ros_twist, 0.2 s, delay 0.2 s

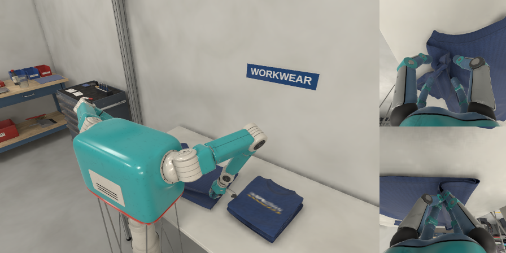R 358 -208 40, 1 39 -92, -70 66 27, 0, tips 0 -2 121, 8 0 128, 0 11 127, -6 0 127. L 323 386 75, 0 -5 -100, 85 53 -2, 56, tips 0 35 123, 34 0 123, 0 -35 123, -35 0 123. Base. Camera -490 -671 1014, 71 51 -48, 56 -83 -4

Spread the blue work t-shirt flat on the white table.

right_twist: {linear: {x: -0.019, y: -0.001, z: -0.003}, angular: {x: 0.00, y: 0.00, z: 0.00}}
right_gripper: {position: 0.000}
right_thumb: {thumb_x: 0.000, thumb_y: 0.000, thumb_z: 0.000}
right_index: {index_x: 0.000, index_y: 0.000, index_z: 0.000}
right_middle: {middle_x: 0.000, middle_y: 0.000, middle_z: 0.000}
right_ring: {ring_x: 0.000, ring_y: 0.000, ring_z: 0.000}
left_twist: {linear: {x: -0.092, y: -0.035, z: 0.054}, angular: {x: -0.08, y: 0.02, z: 0.12}}
left_gripper: {position: 0.056}
left_thumb: {thumb_x: 0.000, thumb_y: 0.000, thumb_z: 0.000}
left_index: {index_x: 0.000, index_y: 0.000, index_z: 0.000}
left_middle: {middle_x: 0.000, middle_y: 0.000, middle_z: 0.000}
left_ring: {ring_x: 0.000, ring_y: 0.000, ring_z: 0.000}
cmd_vel: {linear: {x: 0.000, y: 0.000}, angular: {z: 0.00}}
